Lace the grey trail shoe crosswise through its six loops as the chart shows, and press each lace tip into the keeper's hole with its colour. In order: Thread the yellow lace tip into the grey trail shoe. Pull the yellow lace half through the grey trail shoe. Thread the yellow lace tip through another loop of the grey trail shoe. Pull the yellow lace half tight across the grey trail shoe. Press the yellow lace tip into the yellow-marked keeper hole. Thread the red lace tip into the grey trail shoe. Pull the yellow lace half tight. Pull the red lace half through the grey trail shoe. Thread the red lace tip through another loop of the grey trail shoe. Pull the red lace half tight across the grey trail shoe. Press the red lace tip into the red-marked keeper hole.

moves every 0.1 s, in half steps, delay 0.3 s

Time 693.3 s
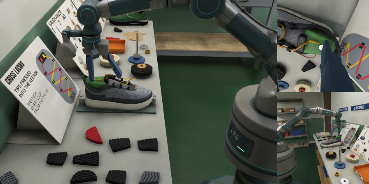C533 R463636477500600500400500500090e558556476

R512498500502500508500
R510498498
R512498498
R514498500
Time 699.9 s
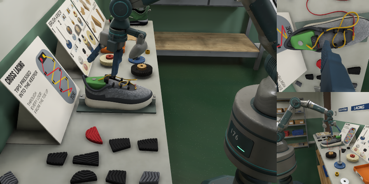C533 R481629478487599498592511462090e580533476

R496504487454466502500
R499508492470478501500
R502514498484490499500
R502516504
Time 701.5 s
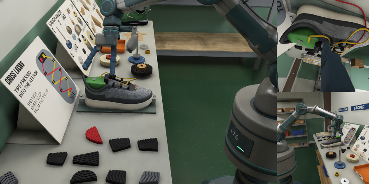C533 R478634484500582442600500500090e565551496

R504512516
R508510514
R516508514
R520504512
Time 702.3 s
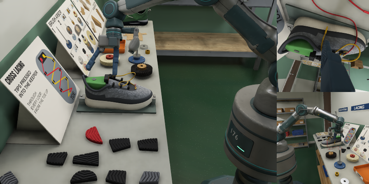C533 R480638492500582442600500500090e565552500

R504496500
R502496502504506500460
R498496508520534498460
R496494516536566493460
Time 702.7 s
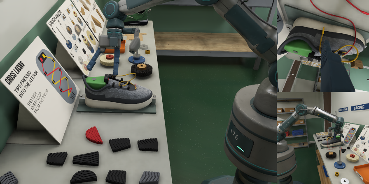C533 R480639492500582442600500500090e565552500

R496494515535584486460
R491500513523588484460
R489504509512576488466
R495500506508558490500
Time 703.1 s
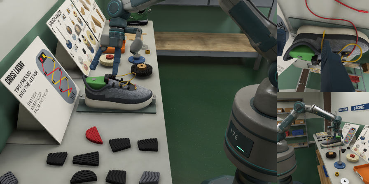C533 R480639494490589455597498475066e571545496

R498500504508548490500
R497500503508546491500
R499500502509546492500
R501502503507546493500
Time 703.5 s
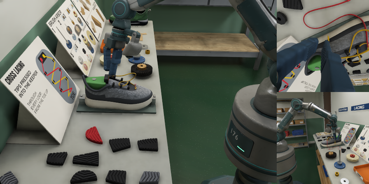C533 R478640496481595474572495431013e575539491

R501502503506548492500
R499502502506548492500
R499502502504546493500
R502502502504546493500
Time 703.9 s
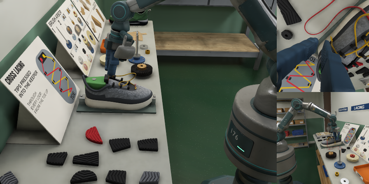C533 R477641497481597487539496408013e575539488

R502502502503548492500
R502504502502552494500
R502506502498568494500
R504508499495586493500
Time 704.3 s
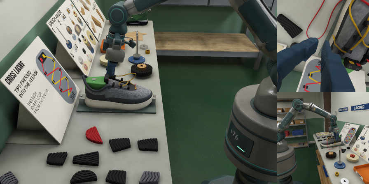C533 R477642498484599497505498400013e573540485

R504510499494594494500
R506512499495596494500
R507512500495596494500
R508512497494596495500
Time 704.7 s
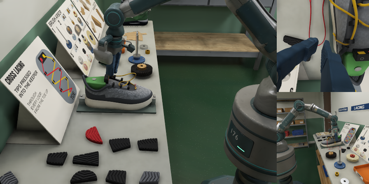C533 R477643498490599503455498411013e570542484

R510514492497598498500
R510512491498592499500
R507506493500556500500
hold
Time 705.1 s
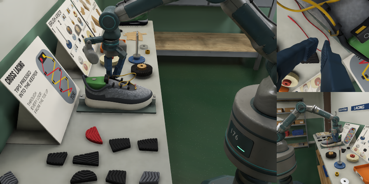C533 R477646498497600504411499454013e566546484

R504498498500502500500
hold
R502498498
R500502492
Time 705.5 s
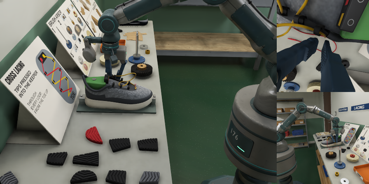C533 R478649497500600504400500505013e565547484

R499506484
R501506482
R503502484
hold
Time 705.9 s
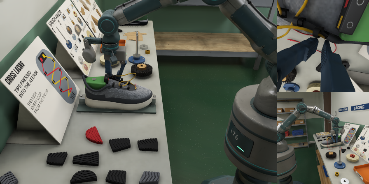C533 R478650496501600503400500505013e565547484

R502496494
hold
hold
R502496496500500502487
hold
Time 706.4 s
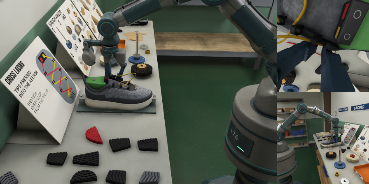C533 R478651494501600504400500505013e565547482

hold
R502496498500502500500
hold
hold
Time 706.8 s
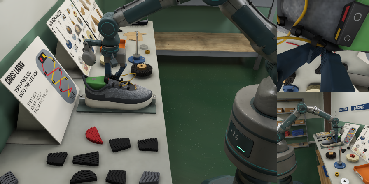C533 R478651494500600504400500504001e565547482

hold
hold
R499492514500498500500
R498488530500494500500
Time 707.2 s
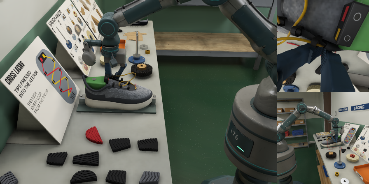C533 R478651494500600504400500505000e565547482

R494482544504482500500
R490476546508472502500
R485474548508472502500
R487474547506478500500
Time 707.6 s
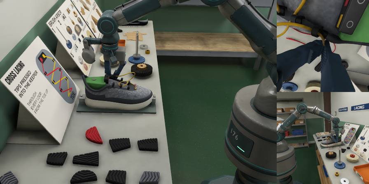C533 R477649498500600504400500501000e565548484

R488476549
R492478547
R497486530
hold
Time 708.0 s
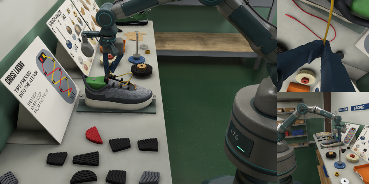C533 R474645507498600508401500484000e564549487

hold
hold
hold
hold
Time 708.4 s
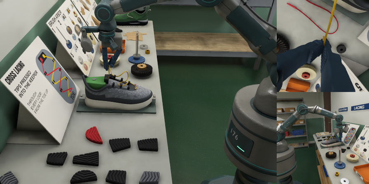C533 R473643514499600508401500483000e563551490

hold
hold
hold
hold
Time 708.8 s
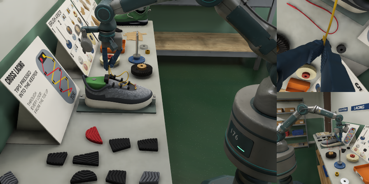C533 R473643514498600509401500483000e563550490

hold
R510492512484502499500
R518488525468506497500
R521486536460510496500
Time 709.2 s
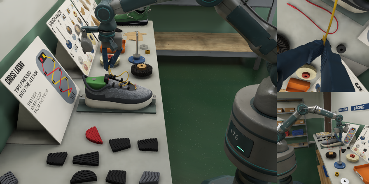C533 R473643514498600509401500483000e563550490

R520486531460510494500
R521486529460508495500
R519486526464508496500
R514490517478506498500
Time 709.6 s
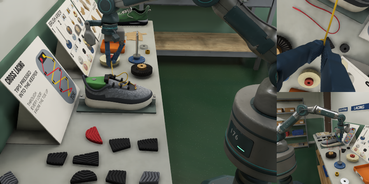C533 R475641518500600490401499487000e563553498

R508494505492502499500
R504496496498500500500
hold
hold
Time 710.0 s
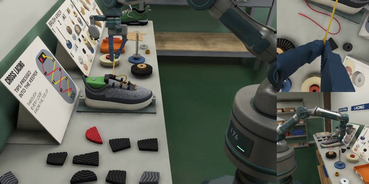C533 R478639524502594466400500493000e563559508

hold
hold
hold
hold
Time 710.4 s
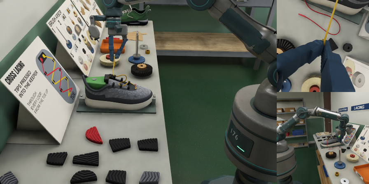C533 R478639524502594466400500493000e563559509

hold
hold
R501482512496500500500
R502468526492500499500
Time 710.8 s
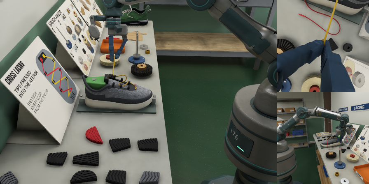C533 R478639524502594466400500493000e563559509

R502464532490500499500
R502466526492500499500
R503478516
R504490504498500500500
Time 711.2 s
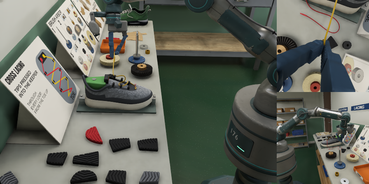C533 R478635528502593462400500493000e562562511

hold
hold
hold
hold
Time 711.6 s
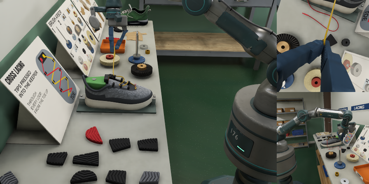C533 R478631531503591460400500493000e561566514

hold
hold
hold
hold
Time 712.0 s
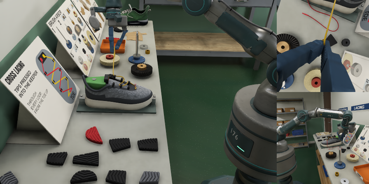C533 R478631531503591460400500493000e561566514

hold
hold
R504494504498500500500
R503490512496500500500
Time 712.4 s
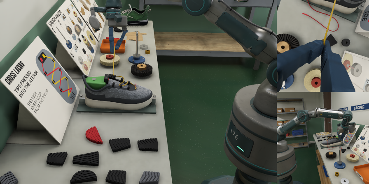C533 R478631531503591460400500493000e561566514

R503490516496500500500
R503490514496500500500
R503494508
hold
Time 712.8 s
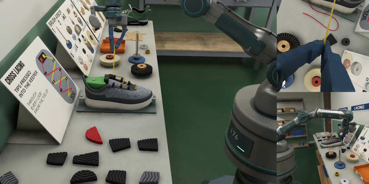C533 R478631532503591458400500493000e561568516

hold
hold
hold
hold
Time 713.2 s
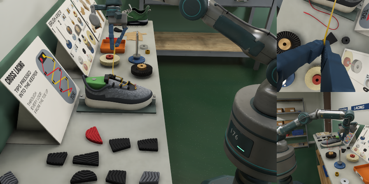C533 R478630534503590457400500493000e560571518

hold
hold
hold
hold
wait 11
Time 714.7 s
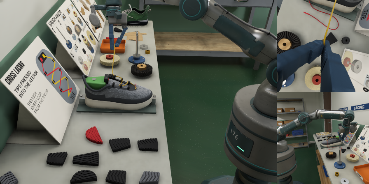C533 R478630534503590457400500493000e560571518

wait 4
R506488504500500506500
R507480510499502510500
R509474513499504510500
R509476513499504510500
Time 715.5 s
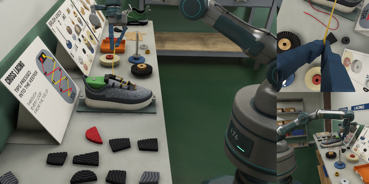C533 R478630534503590457400500493000e560571518

R507478513499502512500
R507476513499502512500
R507476513499502510500
R507478513499504510500
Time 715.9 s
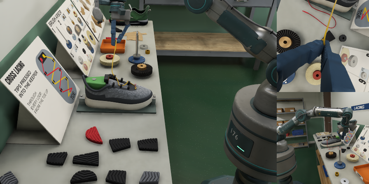C533 R479625538495590456400492495000e564565518

R505486507
hold
R502498498
hold
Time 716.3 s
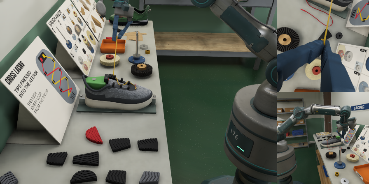C533 R479621540487588455401484497000e568560519

hold
hold
hold
hold
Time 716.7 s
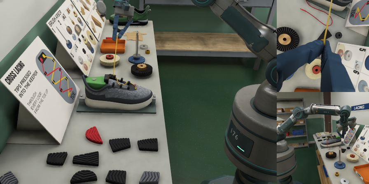C533 R479621541487589455401484497000e569559519

hold
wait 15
R504494504500500502500
R503492510
R503492512500500502500
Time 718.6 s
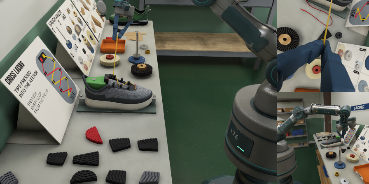C533 R479621541487589455401485497000e569559519

R503494512
R503494508500502502500
hold
hold
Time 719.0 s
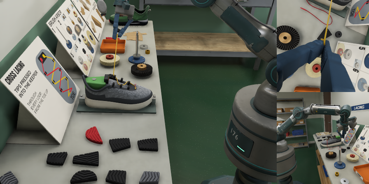C533 R479620542486588455401484497000e569560520

hold
hold
hold
hold
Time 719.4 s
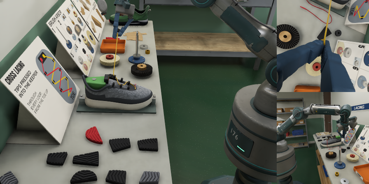C533 R479620544485588455402483498000e569560521

hold
hold
hold
hold
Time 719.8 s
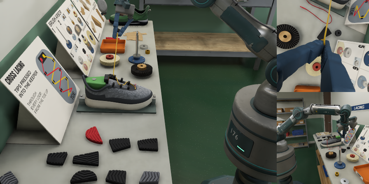C533 R479620544485588455402483498000e569560521

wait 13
R504496502
R498494502502496500500
R476494478516476504500
R452496446530454505500
R439496429535444506500
R444496432535442508500
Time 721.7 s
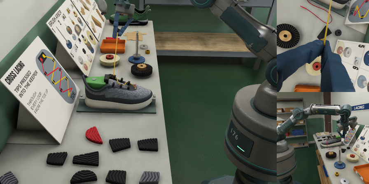C533 R479620544486588455402483497000e568562521

R454496437530436510500
R463494433527428514500
R471496429522420518500
R480490424518416519500
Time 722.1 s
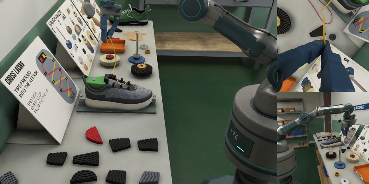C533 R467620532495596474411484457000e557571511

R483494427518414519500
R485496431517414518500
R489494432517414519500
R492494434516414520500
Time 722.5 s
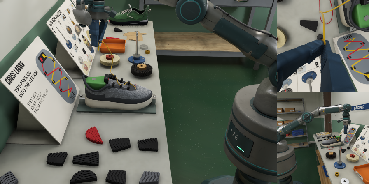C533 R460619517494599487453486413000e554568499

R503494434508412518500
R516496438499412516500
R529496440493412515500
R540496442489412512500
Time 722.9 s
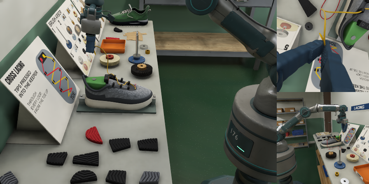C533 R456619503486599493517496402000e559556490

R546498444487412510500
R547498448487412509500
R548500452486412507500
R547502458485414506500
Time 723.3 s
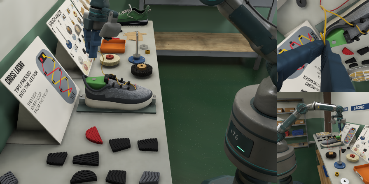C533 R461619490484597479574498433000e565548487

R547508472486418503500
R545512484490428499500
R530508494494456498500
R513500496
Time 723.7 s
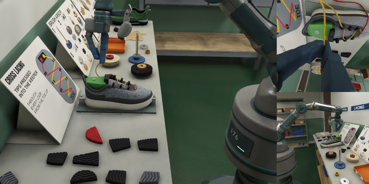C533 R470619480495593464599499484000e566547487

hold
hold
hold
hold
